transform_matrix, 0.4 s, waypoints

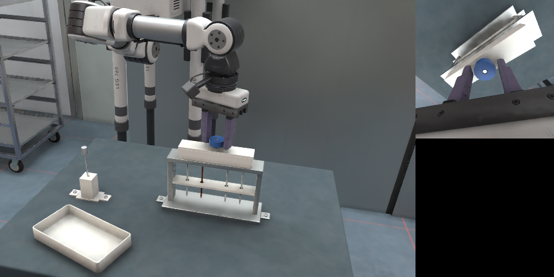R 660 383 185, 1 1 -100, -28 -96 -1, 42. Base. Camera 1385 561 562, -86 -24 -45, -29 96 5
matrix: 0.959 -0.284 0.008 0.660 -0.284 -0.959 0.005 0.383 0.006 -0.007 -1.000 0.185; gripper: 0.042
base: 0.000 0.000 0.000

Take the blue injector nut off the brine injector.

matrix: 0.308 -0.952 0.006 0.660 -0.952 -0.308 0.004 0.383 -0.002 -0.007 -1.000 0.185
